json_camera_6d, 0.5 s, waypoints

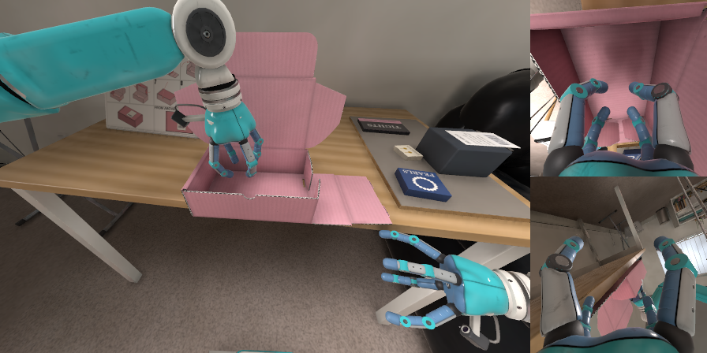R 223 171 316, -86 5 50, -44 -55 -70, 120, tips 0 -66 123, 66 0 123, 0 66 123, -66 0 123. L -48 -23 362, 13 71 69, -60 -50 63, 42, tips 0 28 123, 29 0 123, 0 -27 123, -27 0 123. Base. Head 2 40. Camera 1035, 0 -77 -64
{"right": {"position": [0.223, 0.171, 0.316], "rotation": [-0.245, 0.831, -0.499, -0.444, -0.554, -0.705], "gripper": 0.120, "thumb": [0.000, -0.066, 0.123], "index": [0.066, 0.000, 0.123], "middle": [0.000, 0.066, 0.123], "ring": [-0.066, 0.000, 0.123]}, "left": {"position": [-0.048, -0.023, 0.362], "rotation": [-0.793, 0.492, -0.360, -0.596, -0.503, 0.625], "gripper": 0.042, "thumb": [0.000, 0.028, 0.123], "index": [0.029, 0.000, 0.123], "middle": [0.000, -0.027, 0.123], "ring": [-0.027, 0.000, 0.123]}, "base": [0.000, 0.000, 0.000], "head": [0.036, 0.695]}

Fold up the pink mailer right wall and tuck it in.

{"right": {"position": [0.219, 0.168, 0.320], "rotation": [-0.244, 0.831, -0.499, -0.449, -0.553, -0.702], "gripper": 0.120, "thumb": [0.000, -0.066, 0.123], "index": [0.067, 0.000, 0.123], "middle": [0.000, 0.067, 0.123], "ring": [-0.067, 0.000, 0.123]}, "left": {"position": [-0.045, 0.028, 0.404], "rotation": [-0.801, 0.443, -0.403, -0.599, -0.572, 0.560], "gripper": 0.042, "thumb": [0.000, 0.028, 0.123], "index": [0.028, 0.000, 0.124], "middle": [0.000, -0.027, 0.123], "ring": [-0.027, 0.000, 0.123]}, "base": [0.000, 0.000, 0.000], "head": [0.035, 0.694]}
